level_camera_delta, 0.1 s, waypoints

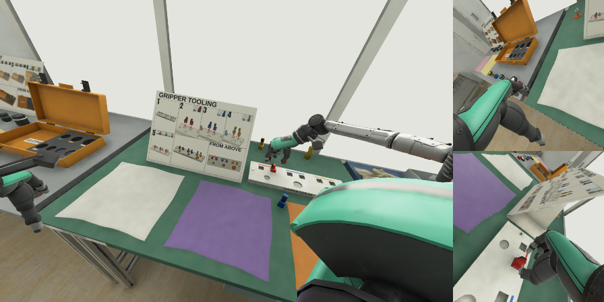R 247 395 497, 2 100 3, -97 1 23, 21, tips 15 22 124, 15 72 125, 7 43 74, -10 40 66, -21 39 59. L -409 363 213, 0 100 0, 64 0 -77, 96, tips 15 12 123, 21 -106 124, 4 -106 125, -13 -107 122, -28 -104 102. Base. Head -40 29. Camera 1276, 6 58 81, 99 -11 0

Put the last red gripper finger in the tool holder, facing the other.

R501484515500500500501t500500500i500500500m500500500r500500500l500500500 L500500500 B500500500
